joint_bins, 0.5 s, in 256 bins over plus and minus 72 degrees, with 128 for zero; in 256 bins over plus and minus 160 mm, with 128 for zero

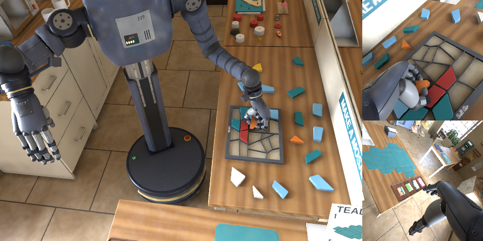R joints 59 68 -27 120 -109 97 -142, 481 -338 405, 0 0 -100, 100 0 0, 96, tips 15 -12 123, 21 106 124, 4 106 125, -13 107 122, -28 104 102. L joints -11 19 12 112 17 -78 42, 413 347 14, -4 -34 -94, -75 -61 26, 11, tips 18 -28 107, 18 -62 107, 6 -45 62, -10 -43 56, -22 -42 51. Torso joints 835. Base. Camera 1034 -128 978, -62 16 -76, 36 93 -9

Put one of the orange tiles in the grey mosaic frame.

128 128 128 128 128 128 128 255 128 128 128 128 128 128 128 128 128 128 128 128 128 128 128 128 128 128 130 128 126 128 0 128 128 128 128 128 128 128 128 128 128 128 128 128 128 128 128 128 128 128
